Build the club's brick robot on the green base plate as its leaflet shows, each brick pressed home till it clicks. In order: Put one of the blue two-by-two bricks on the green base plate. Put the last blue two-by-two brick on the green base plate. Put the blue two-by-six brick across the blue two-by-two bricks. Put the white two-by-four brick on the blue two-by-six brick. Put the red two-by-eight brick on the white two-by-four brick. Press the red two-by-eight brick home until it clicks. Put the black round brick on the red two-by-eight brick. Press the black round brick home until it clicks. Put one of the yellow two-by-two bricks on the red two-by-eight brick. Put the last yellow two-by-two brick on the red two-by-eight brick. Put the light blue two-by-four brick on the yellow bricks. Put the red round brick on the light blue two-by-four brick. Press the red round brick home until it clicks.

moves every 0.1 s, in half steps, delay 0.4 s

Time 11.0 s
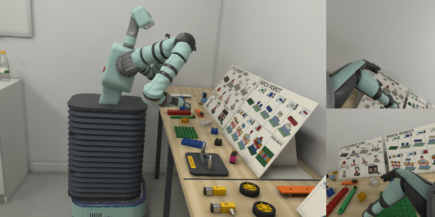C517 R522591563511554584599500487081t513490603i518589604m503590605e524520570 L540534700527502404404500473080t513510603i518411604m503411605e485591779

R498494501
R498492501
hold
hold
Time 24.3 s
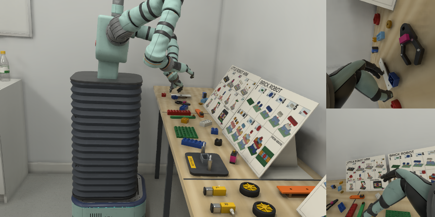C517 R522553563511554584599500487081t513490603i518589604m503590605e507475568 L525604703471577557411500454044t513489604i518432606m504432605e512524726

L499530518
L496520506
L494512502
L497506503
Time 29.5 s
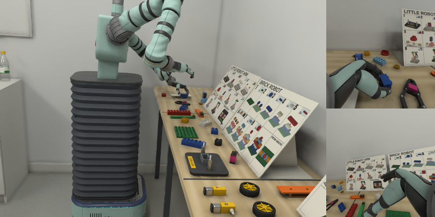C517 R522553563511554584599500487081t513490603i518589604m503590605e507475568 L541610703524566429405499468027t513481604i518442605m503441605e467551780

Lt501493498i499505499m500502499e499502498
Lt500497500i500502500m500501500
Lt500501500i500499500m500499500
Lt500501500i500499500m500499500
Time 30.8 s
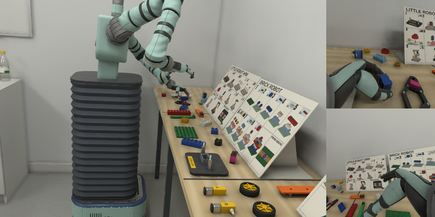C517 R522553563511554584599500487081t513490603i518589604m503590605e507475568 L541614703525564428405500467042t513488605i518434605m503434605e463557778

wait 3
L499494498515500505500
L500490496528500510500
L501492497533500512500
L501492497533500512500
L500490496533500512500
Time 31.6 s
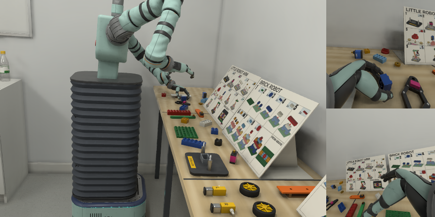C517 R522553563511554584599500487081t513490603i518589604m503590605e507475568 L541614703525565429406500467045t513490605i518432605m503432605e463557778

L498492496535500511500e550472479
L498492496535502511500
L500492494533502512500
L501494493533500512500
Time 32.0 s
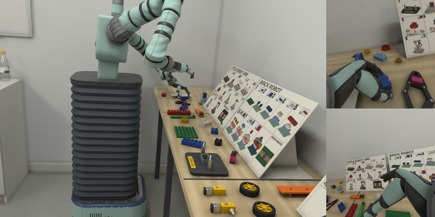C517 R522553563511554584599500487081t513490603i518589604m503590605e507475568 L541614703518583447406500467045t513490605i518432605m503432605e474549777

L502496495533500512500
L500496496533500512500e541490459
L500496494535500511500
L500496494535500511500
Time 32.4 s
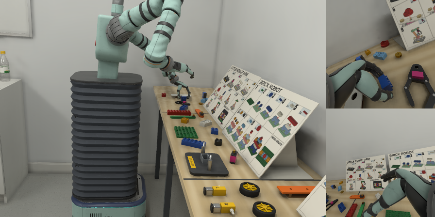C517 R522553563511554584599500487081t513490603i518589604m503590605e507475568 L541613702510595470405500468045t513490605i518432605m503432605e483545772

L500496496533500512500
L500498496532500510500
L500500496532500510500
L500500496532500510500e529500445
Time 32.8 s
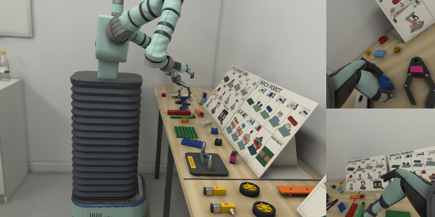C517 R522553563511554584599500487081t513490603i518589604m503590605e507475568 L541613702501600496405500468045t513490605i518432605m503432605e492543763

L500500496533500512500
L500500496535500511500
L500502496532500510500
L500502496532500510500
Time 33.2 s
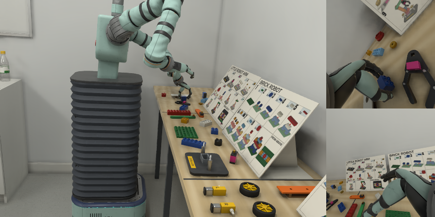C517 R522553562511554584599500487081t513490603i518589604m503590605e507475568 L542613702493598521405500468045t513490605i518432605m503432605e498544753

L500502496532500510500
L500502496532500510500
L498504496530500509500
L499500498519500505500
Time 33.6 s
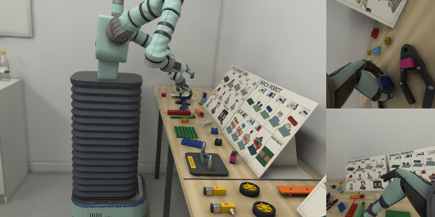C517 R522553562511554584599500487081t513490603i518589604m503590605e507475568 L542614701484588545405500468045t513490605i518432605m503432605e503544741

L498498501
hold
hold
hold
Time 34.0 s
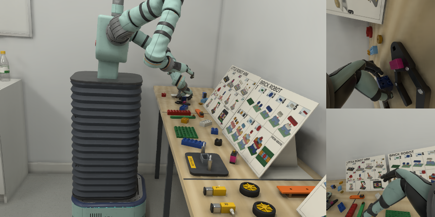C517 R522553562511554584599500487081t513490603i518589604m503590605e507475568 L542615701478574564406500467045t513490605i518432605m503432605e504547728

Lt500496500i500503500m500503500
Lt500494500i500505500m500505500
hold
Lt500495500i500505500m500505500
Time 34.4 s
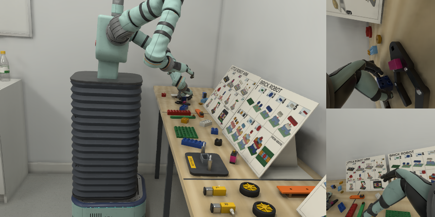C517 R522553563511554584599500487081t513490603i518589604m503590605e507474568 L542615701478573565405500467045t513490605i518432605m503432605e504548727

Lt500496500i500505500m500505500
Lt500496500i500505500m500505500
Lt500496500i500505500m500505500
Lt500501500i500505500m500505500
Lt500497500i500502500m500501500
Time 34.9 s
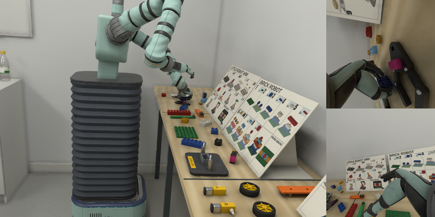C517 R522553562511554584599500487081t513490603i518589604m503590605e507475568 L542615701478573565405500467036t513485605i518436605m503436605e504548727

Lt501492498i499503499
Lt501487497i499504498m500500499
Lm500502499
Li500507499m500505499
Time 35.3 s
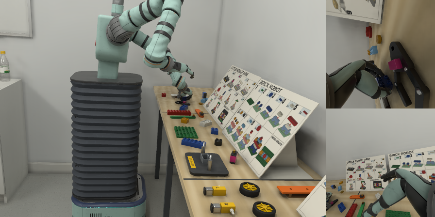C517 R522553563511554584599500487081t513490603i518589604m503590605e507475568 L542615701478573565405500467029t513482605i518441606m503441605e504548727

Li500508499
hold
L498494501
L496486502
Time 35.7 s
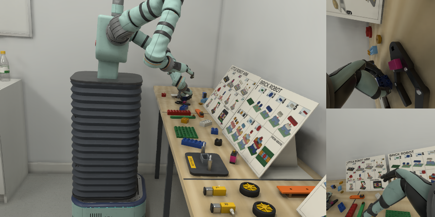C517 R522553562511554584599500487081t513490603i518589604m503590605e507475568 L542615701478573565405500467027t513481604i517441605m503440605e504548727

L496476502
L496472502
L498474501498500501500
L497482503485500495500
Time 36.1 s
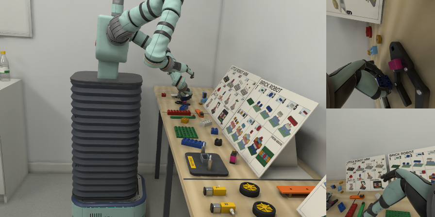C517 R522553562511554584599500487081t513490603i518589604m503590605e507475568 L542615701478573565405500467027t513481604i518441605m503441606e504547727

L496490506470500491500
L495494509466500491500
L495496509465500489500
L495496509465500489500
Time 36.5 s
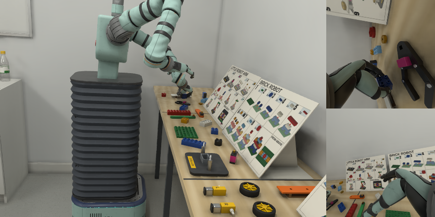C517 R522553563511554584599500487081t513490603i518589604m503590605e507475568 L542611701478573564405500468027t513481604i518441605m503441606e505545729

L495496509465502489500
L494496507465502489500
L495496509465500489500
L495498509466500491500t499490498m500504498
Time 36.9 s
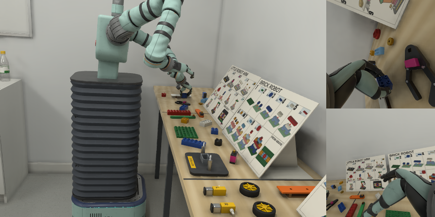C517 R522553563511554584599500487081t513490603i518589604m503590605e507475568 L542609701483587547405499468027t513481604i518441605m503441606e503543741

L495498509463500489500e472494553
L495498509463500489500
L495498509465502489500
L495498509465502489500
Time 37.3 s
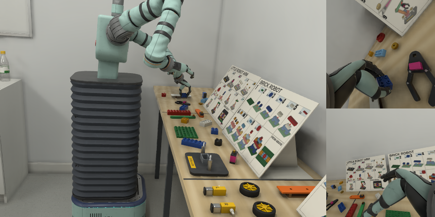C517 R522553562511554584599500487081t513490603i518589604m503590605e507475568 L541609702492597522405499469027t513481604i518441605m503441606e498543754

L495498509465500489500
L495498509465500489500
L495500509465500489500
L497502508463502489500
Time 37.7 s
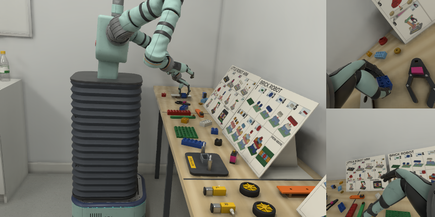C517 R522553563511554584599500487081t513490603i518589604m503590605e507475568 L541609702501600492405499470027t512481604i518442605m503441605e491542765

L497502508462502488500t502490498e458510529
L495500509464500487500
L495500509465500489500
L497502508463500489500
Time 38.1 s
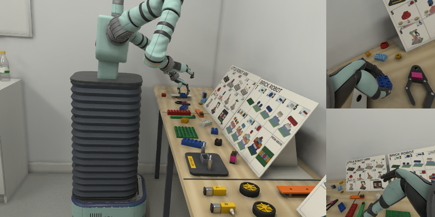C517 R522553563511554584599500487081t513490603i518589604m503590605e507475568 L541609703509594466404499471027t512481604i518442605m503441605e482544774

L496504506465500489500
L497510503479500491500
L496516502
L497520499
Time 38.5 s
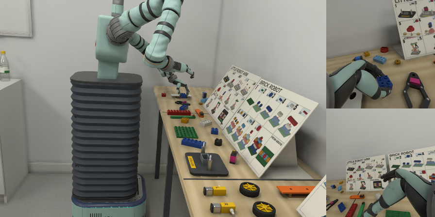C517 R522553563511554584599500487081t513490603i518589604m503590605e507475568 L540609703516582445404499472027t513481604i518442605m503441605e472547780

L499520498
L500512500
L498506501
hold
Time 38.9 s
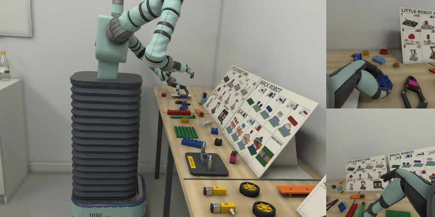C517 R522553563511554584599500487081t513490603i518589604m503590605e507475568 L540611704520568430404500472027t513481604i518442605m503441605e464554780

Lt500492499i500505499m500503500
Lt500497500i500502500m500501500
Lt500501500i500499500m500499500
Lt500501500i500498500m500498500
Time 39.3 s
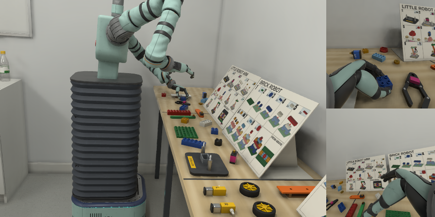C517 R522553563511554584599500487081t513490603i518589604m503590605e507475568 L540615704521568430404500472027t513481604i518442605m503441605e463557778

Lt500502500i500498500m500497500
Lt500502500i500497500m500497500
Lt500505500i500493500m500493500
Lt500506500i500492500m500490501
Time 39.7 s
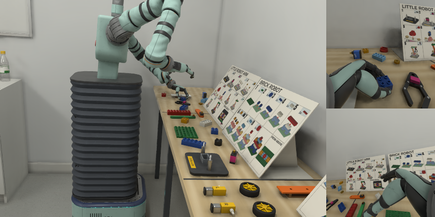C517 R522553563511554584599500487081t513490603i518589604m503590605e507475568 L540615704521568430404500472029t513483605i518441606m503441605e463557778

Lm500489501
Lm500491501
Lm500494500
hold
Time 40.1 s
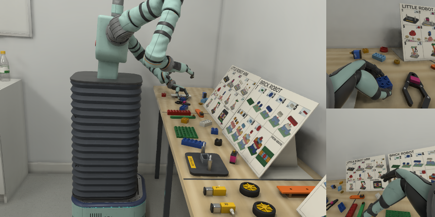C517 R522553563511554584599500487081t513490603i518589604m503590605e507475568 L540615704521568430404500472034t512485605i518437606m503438605e463557778

hold
Lm499500500
hold
Lm499501500
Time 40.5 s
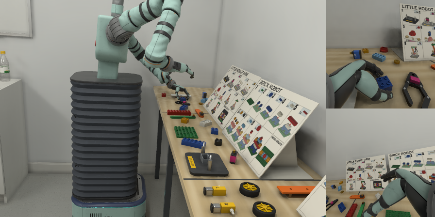C517 R522553563511554584599500487081t513490603i518589604m503590605e507475568 L540615704521568430404500472047t512490605i518432606m504428605e463557778

Lm500502500
Lm500503500
Lm500504500
L498498501503500501500
L497496499515500505500m499503500
L499494498527500508500m499503500e547462498
L500494496532500510500m500501500
L500494496533500512500
L498494496535500511500
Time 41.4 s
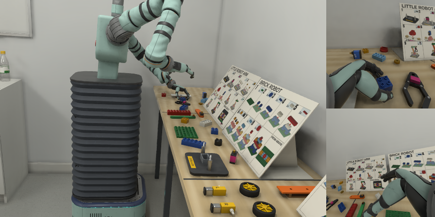C517 R522553563511554584599500487081t513490603i518589604m503590605e507475568 L540615704520570432404500472046t512490605i518431606m504430605e463556778

L498492496534500509500
L498492494534500509500e547482474
L500494496535500511500
L500494496535500511500
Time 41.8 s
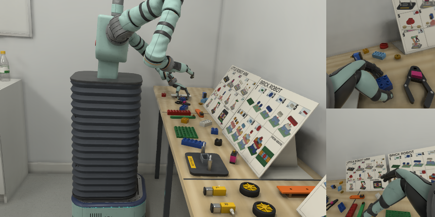C517 R522553563511554584599500487081t513490603i518589604m503590605e507475568 L540615704515584448404500472046t512490605i518431606m503432605e473549777

L500494496534500509500
L500496496534500509500
L498496494532500510500
L498496496520500507500e525494472
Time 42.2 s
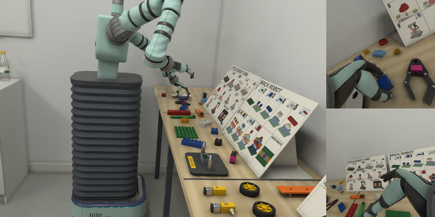C517 R522553563511554584599500487081t513490603i518589604m503590605e507475568 L540615703507597475404500471046t512490605i518431606m504432605e483546772

hold
hold
hold
Lt500495500i500505500m500505500
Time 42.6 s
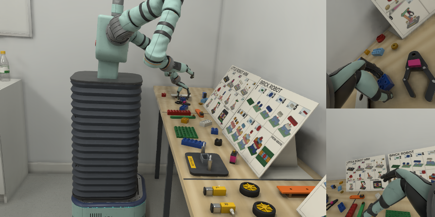C517 R522553563511554584599500487081t513490603i518589604m503590605e507475568 L540615703500600497404500471046t512490605i518431606m504432605e490546764

hold
Li500505500m500505500
Lt500496500i500506500m500505500
Lt500496500i500506500m500505500
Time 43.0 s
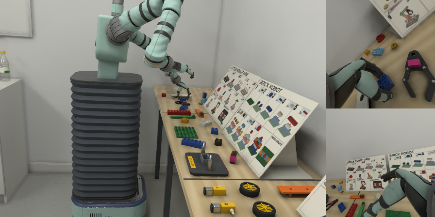C517 R522553563511554584599500487081t513490603i518589604m503590605e507475568 L540615703499600500404500471046t512490605i518432606m504432605e492545762

Lt500496500i500506500m500505500
Lt500495500i500506500m500505500
Lt500500499i500502500m500505500
Lt500496499i500503499m500500499
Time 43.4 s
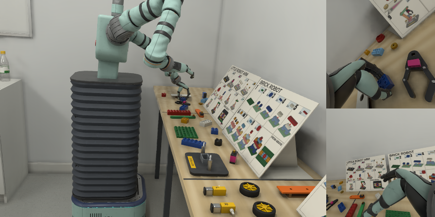C517 R522553562511554584599500487081t513490603i518589604m503590605e507475568 L540615703499600500404499471034t513485605i518438606m504438605e492545762

Lt501491498i500505498m500500499
Lt501488498i500506498m500501499
hold
hold
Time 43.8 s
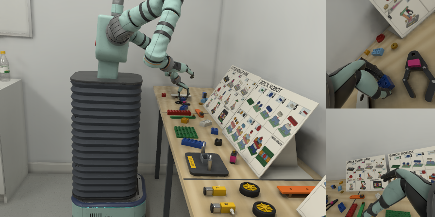C517 R522553563511554584599500487081t513490603i518589604m503590605e507475568 L540615703499600500404499471029t513484605i518442606m504443606e492545762

Li499507498m500503499
hold
hold
L502468506500502500500
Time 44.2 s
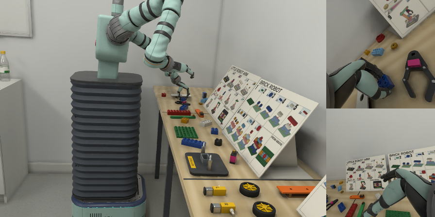C517 R522553563511554584599500487081t513490603i518589604m503590605e507475568 L540615703499600500404499471027t513482604i518442605m504441605e492545762

L506436510500504500500
L516416517500508500500
L526406526500510500500
L528406530500510500500e502430532
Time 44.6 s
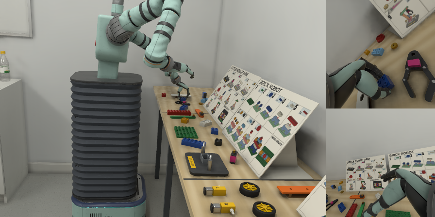C517 R522553563511554584599500487081t513490603i518589604m503590605e507475568 L540614703499600500404499472027t513482604i517443605m504442605e492545762

L526414526500510500500e500434526
L515448515500506500500
L505480507
L499496503
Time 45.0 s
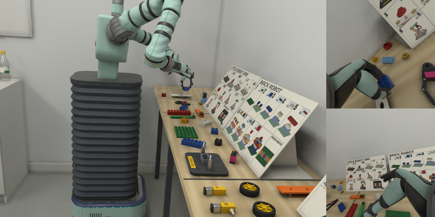C517 R522553563511554584599500487081t513490603i518589604m503590605e507475568 L545595707500600500403500478027t513482604i517443605m504442605e492535768

hold
hold
hold
B500499500
